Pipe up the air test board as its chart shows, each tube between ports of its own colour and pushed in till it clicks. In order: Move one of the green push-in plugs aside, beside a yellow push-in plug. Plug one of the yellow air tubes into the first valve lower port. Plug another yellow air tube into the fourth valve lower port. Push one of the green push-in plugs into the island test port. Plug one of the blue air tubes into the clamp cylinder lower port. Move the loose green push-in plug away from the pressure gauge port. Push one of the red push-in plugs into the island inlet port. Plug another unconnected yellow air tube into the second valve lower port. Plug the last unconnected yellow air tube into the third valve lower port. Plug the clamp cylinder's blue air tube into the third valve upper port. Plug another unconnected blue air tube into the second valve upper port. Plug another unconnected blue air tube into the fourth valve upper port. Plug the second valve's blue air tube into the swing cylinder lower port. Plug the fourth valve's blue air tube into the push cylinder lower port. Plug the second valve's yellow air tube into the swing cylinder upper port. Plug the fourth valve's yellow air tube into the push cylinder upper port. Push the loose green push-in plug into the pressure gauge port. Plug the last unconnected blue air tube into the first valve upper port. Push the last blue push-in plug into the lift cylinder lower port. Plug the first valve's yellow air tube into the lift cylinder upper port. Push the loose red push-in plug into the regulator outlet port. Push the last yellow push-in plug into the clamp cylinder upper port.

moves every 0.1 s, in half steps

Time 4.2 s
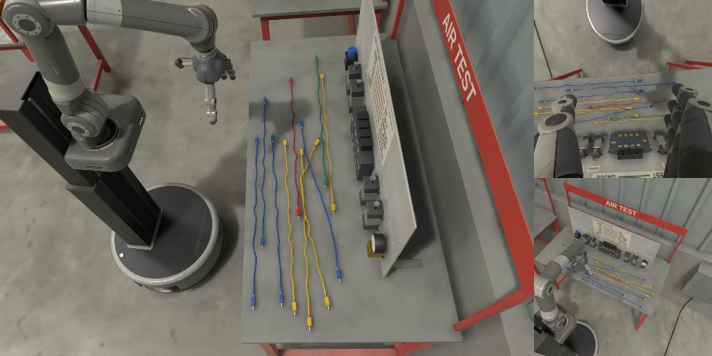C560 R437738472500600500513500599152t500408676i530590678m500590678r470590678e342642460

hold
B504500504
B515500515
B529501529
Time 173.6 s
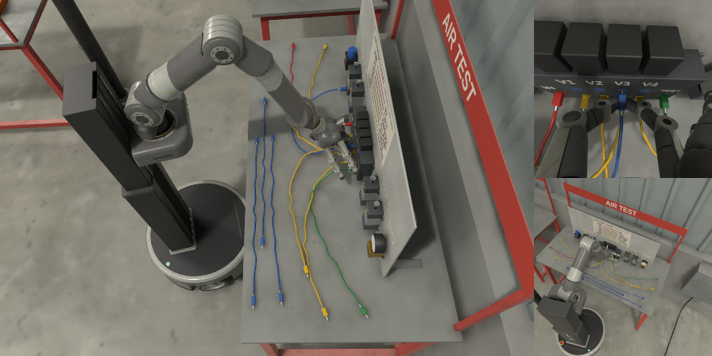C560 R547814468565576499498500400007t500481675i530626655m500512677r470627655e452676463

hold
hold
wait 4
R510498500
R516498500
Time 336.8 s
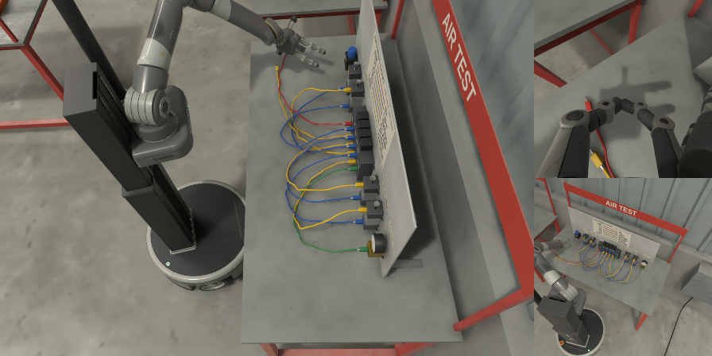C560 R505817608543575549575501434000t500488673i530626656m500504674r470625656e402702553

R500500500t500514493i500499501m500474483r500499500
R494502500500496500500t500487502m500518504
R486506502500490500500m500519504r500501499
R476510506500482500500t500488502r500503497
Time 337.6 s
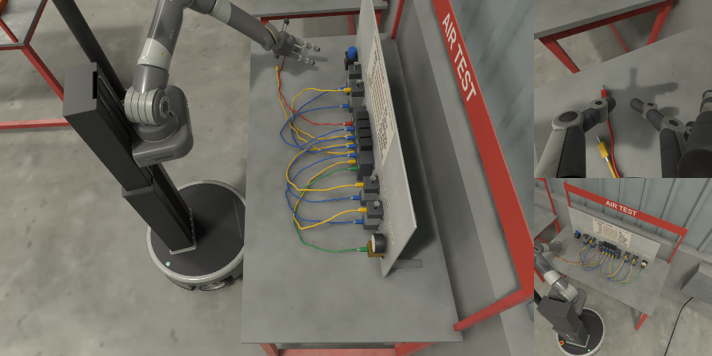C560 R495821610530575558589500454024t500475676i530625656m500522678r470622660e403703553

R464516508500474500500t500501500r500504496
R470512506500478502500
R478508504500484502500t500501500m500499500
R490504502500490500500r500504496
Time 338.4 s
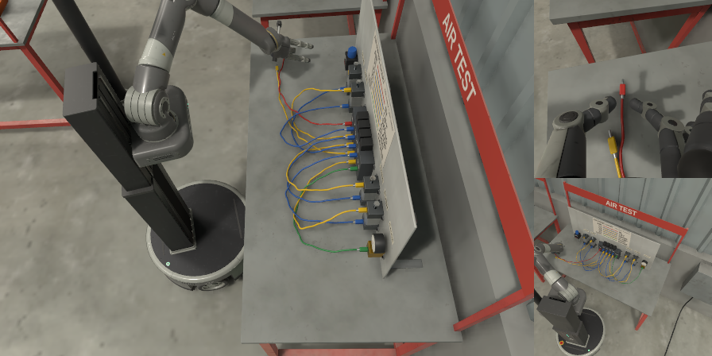C560 R488824612519576563596499472022t500476676i530625656m500521678r470622660e405704553

R508518526
R510528532
R510532530
R506532522502498500500e508538510
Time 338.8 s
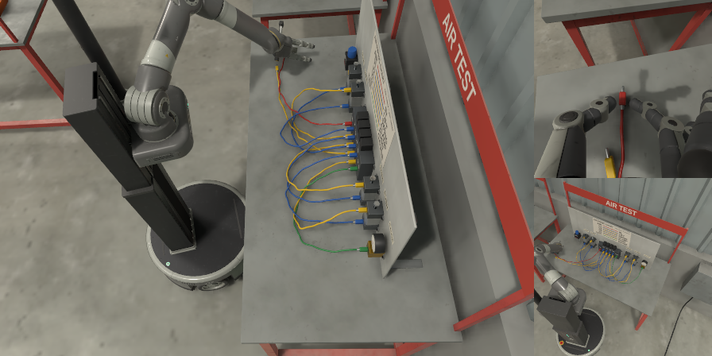C560 R490831619518576563596500472022t500476676i530625657m500521678r470622660e407711555

R504530512e506534508
R504522506
R502514502
R500508500r500505495
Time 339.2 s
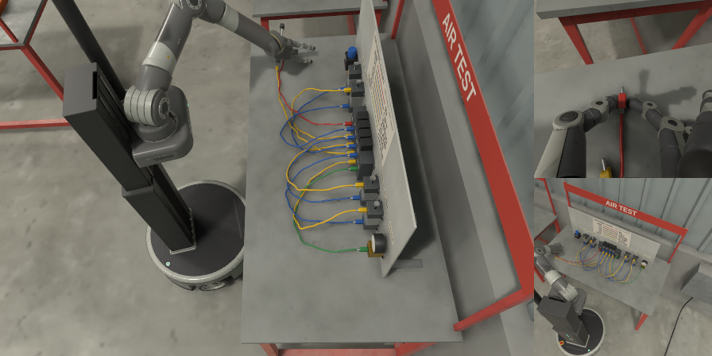C560 R491834620519575563596499472021t500477676i530625657m500521678r470622659e408716556

Rr500505495
Rr500506495
hold
Rt500503501m500495500r500501499
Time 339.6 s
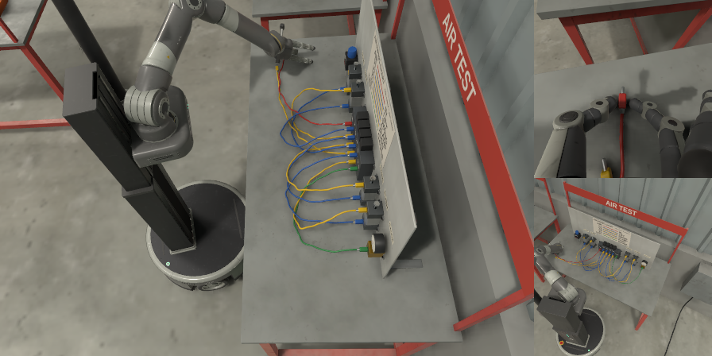C560 R491834620518575563596500473021t500477675i530625657m500521678r470627655e408716556

Rt500504501m500494500
Rm500494500r500498502
Rt500505500m500494500
Rt500506500m500494500
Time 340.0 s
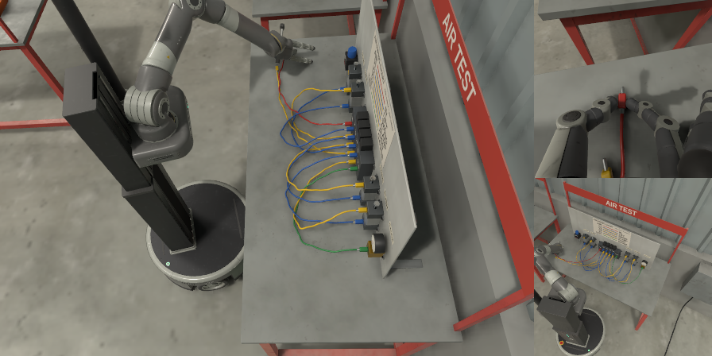C560 R490834621518575564596501473012t500480676i530625657m500515679r470626656e408716556

Rt500502499m500498499
Rt500512495i500496503m500482491r500496503
Rt500523489i500493506m500466480r500493506
Rt500532483i500493506m500456471r500493506
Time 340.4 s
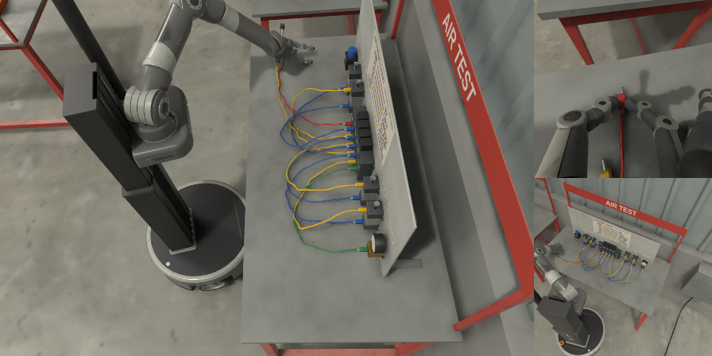C560 R491834620518575564596500472007t500481675i530620661m500512677r470624658e408716556

Ri500492506r500493506
Rt500530484i500492506r500492506
Ri500492506
Rt500529485i500492505r500492506
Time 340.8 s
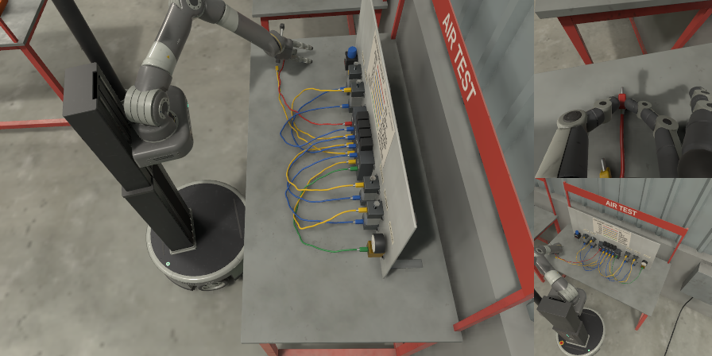C560 R491834620519575563596499472007t500482675i530611668m500512677r470621660e408716556

Ri500509493r500505495
Ri500516487r500509492
Rr500510491
Ri500508493
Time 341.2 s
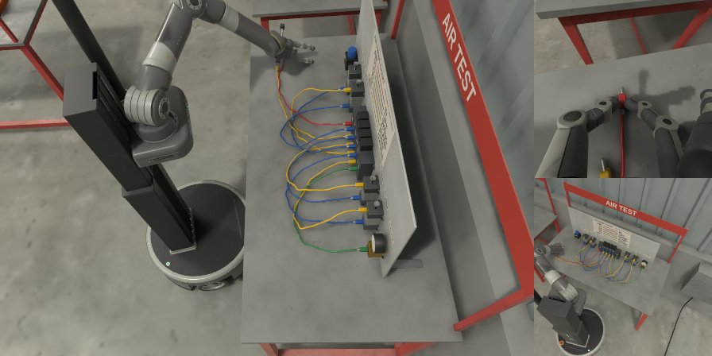C560 R491834620518575563596500472006t500483675i530624657m500512677r470630651e408716556

Rr500498502
Rr500495505
hold
hold
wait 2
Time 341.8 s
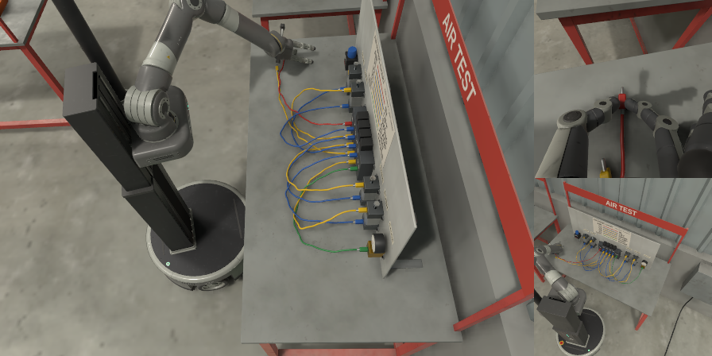C560 R491834620518575564596500472006t500483675i530626655m500512677r470627655e408716556

R500488498498504500500
R502468494498510500500
R512448488500516500500
R522442478500524500500
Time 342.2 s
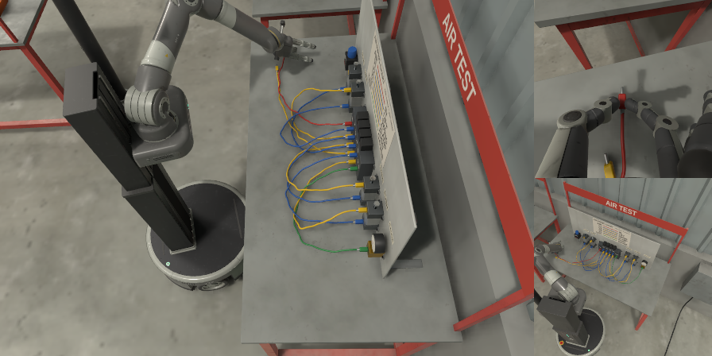C560 R492828619523575562594500465007t500482675i530626655m500512677r470626655e406711555

R534450468500530500500
R542460463500532500500
R547468459498534500500e486480496
R547470459498536500500
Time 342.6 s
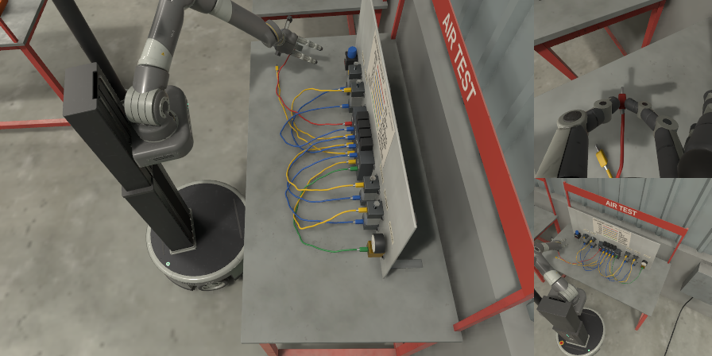C560 R501818611537576554582501443007t500482675i530626655m500512677r470626655e403703553

R542472461500536498500
R542472463500534498500
R542474463498534500500
R542476463498536500500
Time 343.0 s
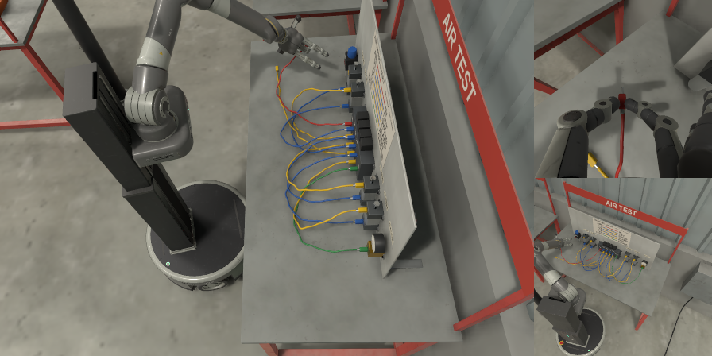C560 R511812601550576542564500423007t500482675i530626655m500512677r470626655e403699551

R536478468500532500500
R532480470500528500500
R530482474498526500500e518484486
R530486474498524500500e494510508
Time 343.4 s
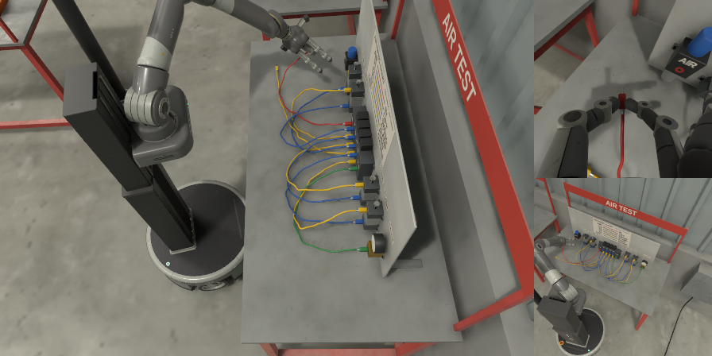C560 R519808594558576529545500411007t500482675i530626655m500512677r470626655e407694547

R528488476500522500500e468538530
R526490474500524500500e458556539
R536490468500530498500e464564538
R544490463500534498500e476578536
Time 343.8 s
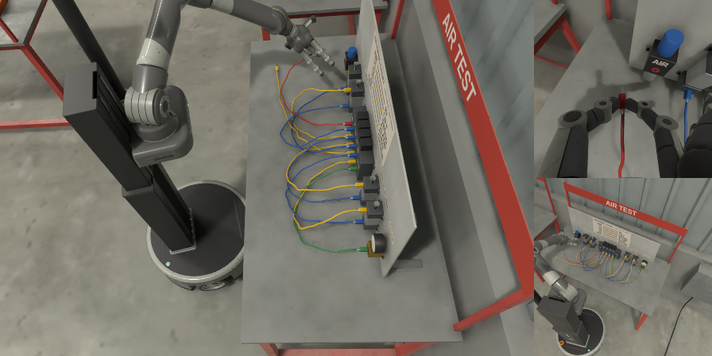C560 R527805588563576518527500404007t500482675i530626655m500512677r470626655e400704554

R546496461500536500500e486592534
R546504465500534500500e500588524
R546520471498530498500e516588516
R542532477498524498500
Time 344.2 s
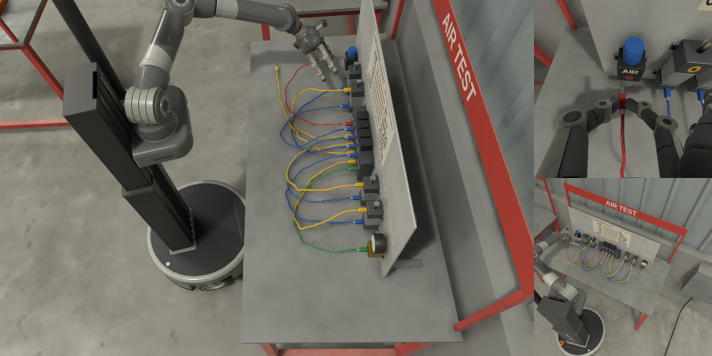C560 R537806580565576501501500400006t500482675i530626655m500512677r470626655e400724560

R530536488500516500500
R518528494500510498500
R508514496
R502504500
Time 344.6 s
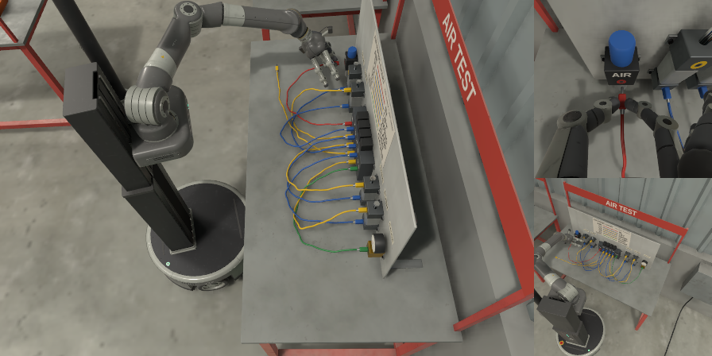C560 R542812578566575495493499400006t500482675i530626655m500512677r470626655e404734560

R500500500
hold
hold
hold
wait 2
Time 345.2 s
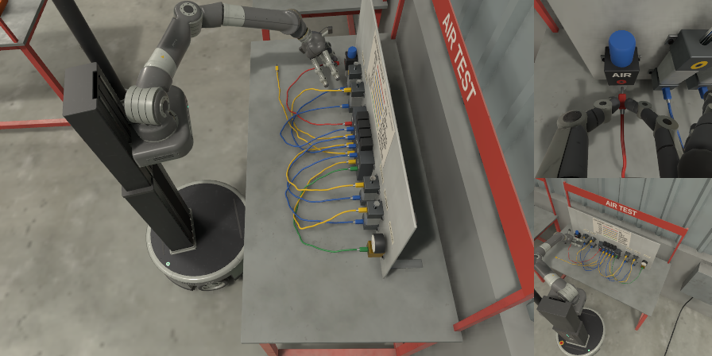C560 R542812578566575495493500400006t500482675i530626655m500512677r470626655e404733560

R506498500500498502500
R514498500500496502500
R516500498
R512502498
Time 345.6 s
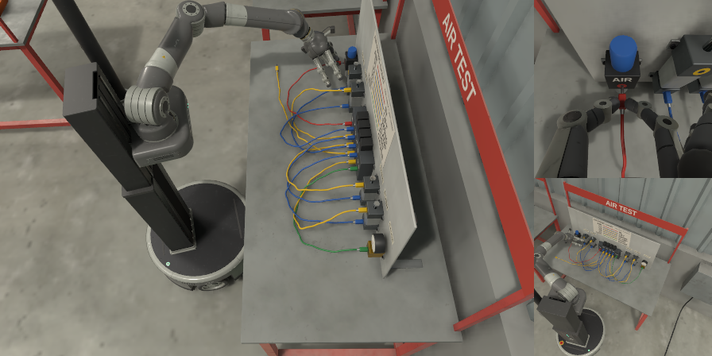C560 R544812578565576496494499400006t500482675i530626655m500512677r470626655e407733559

R508500500
R508500500
R508500498
R508500498
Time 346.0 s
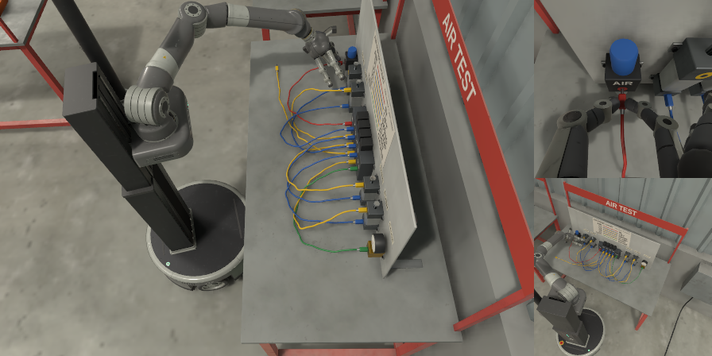C560 R546812578565576496495500400006t500482675i530626655m500512677r470626655e408733559

hold
R506500498
hold
hold
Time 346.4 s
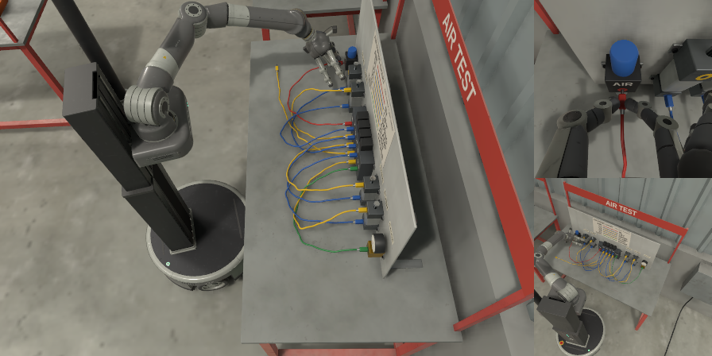C560 R546812578565576496495500400006t500483675i530626655m500512677r470626655e409733559

R512502498
R518502498
R520502498
R522502498
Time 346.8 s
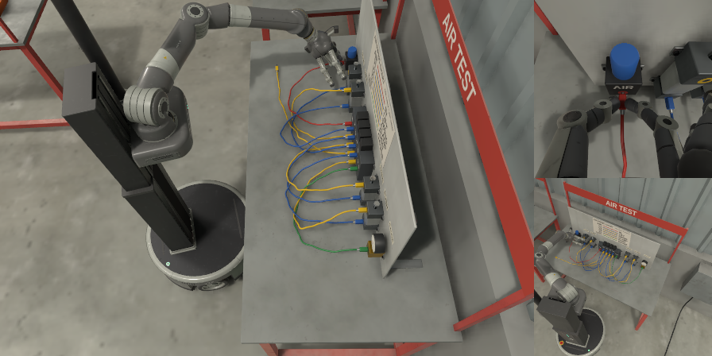C560 R548812578565576496494500400006t500483675i530626655m500513677r470626655e411734558

R524502496
R520502498
R520502498
hold
R518500498
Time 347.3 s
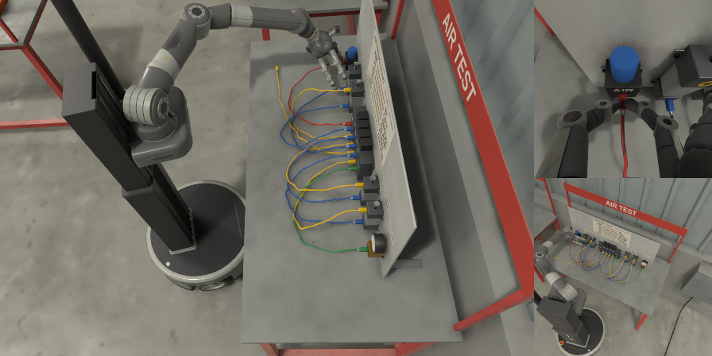C560 R549812578565576496494500400006t500483674i530626655m500513677r470626655e412735557

R514500498
R510500498
R504502498
R500502498
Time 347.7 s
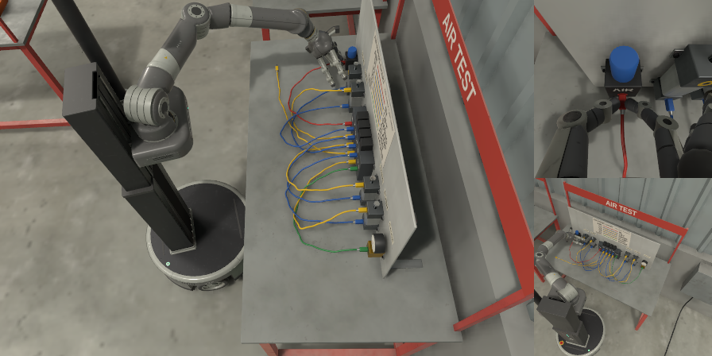C560 R548812578565576496495500400006t500483675i530626655m500513677r470626655e411734558

R498502498
R498500498
R498500498
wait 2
R500500498t500515494m500476489
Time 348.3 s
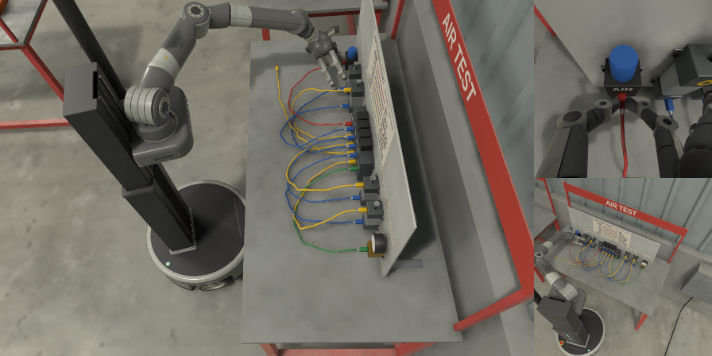C560 R548812578565576496495500400006t500483675i530626655m500512677r470626655e411734558

Rt500499500m500499500
R500498498t500499500m500501500
R502498500t500498500m500502500
R502498500t500497499m500503499
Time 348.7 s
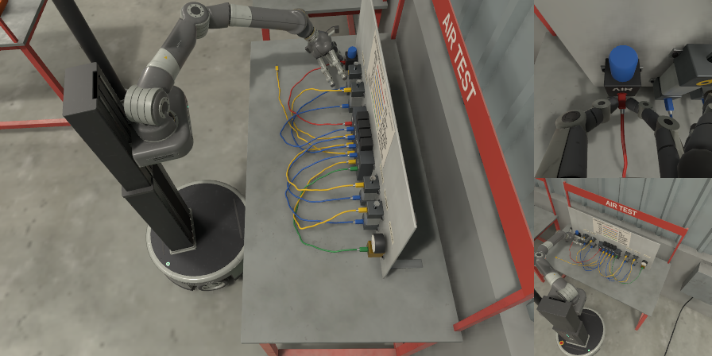C560 R548812578565576496495500400012t500480675i530626655m500515678r470626655e411734558

R498494500502500500500
R486482500504502500500
R472468500504504500500t500500501i500500501m500504500
R454454501506506500500t500500501i500499501m500504501r500499501
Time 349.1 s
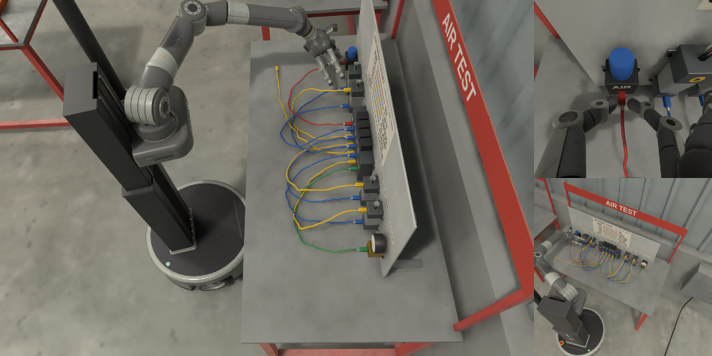C560 R546810578565576497494501400016t500478674i530626655m500517677r470626655e407730559

R442448503506504502500t500500501
R438456505494492500500t500499501i500499501r500499501
R440468503482482496500e434472507
R446478505478474496500e440474503
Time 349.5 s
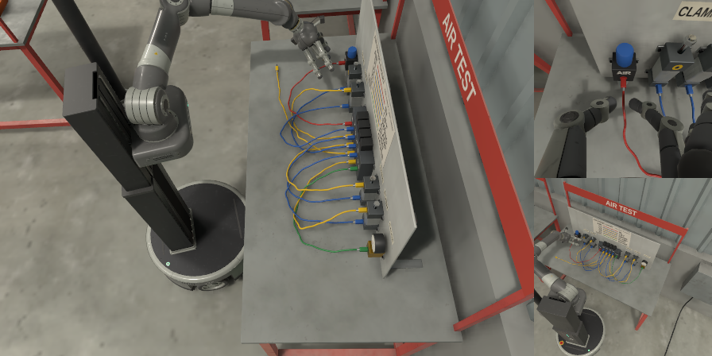C560 R532799579566575498499499400020t500477676i530625656m500520678r470625656e393720561

R452482505478470496500
R456488503480470498500
R456494501482468500500
R458496501486466500500
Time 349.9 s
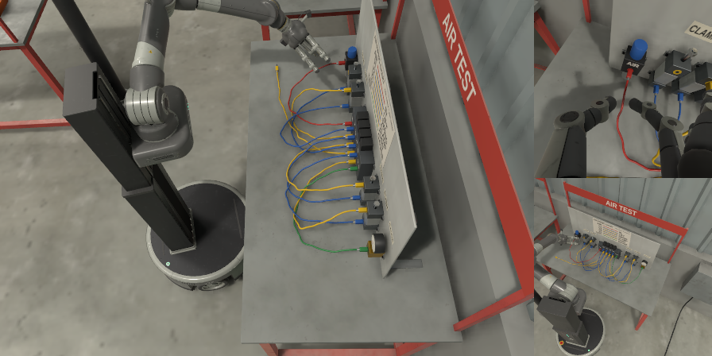C560 R522796580568573503523483404020t500477676i530625657m500520678r470625657e385709559

R460498504490466500500
R462502502492466502500
R464506502494468502500
R470506500496472502500
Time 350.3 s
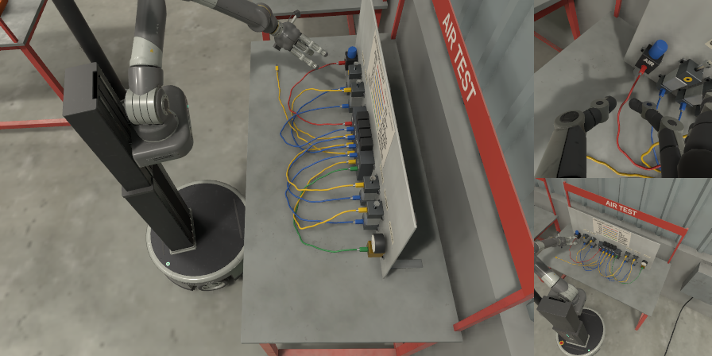C560 R513797581565574516547476415020t500477676i530625657m500520678r470625657e391687547

R476504500498474504500
R478504502500476504500
R478504502500478504500
R476506502500476504500e571466429
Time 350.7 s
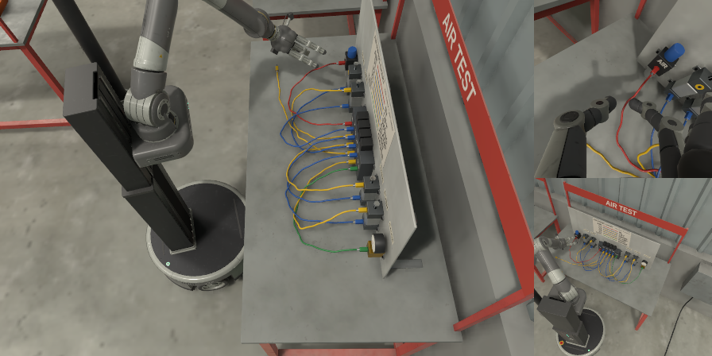C560 R507798581561575526562475426020t500477676i530625657m500520678r470625657e409672530

R476508504500474504500e567474433
R478510502502474506500e565482433
R476514500502472506500e567490431
R474516500502470506500e569496431
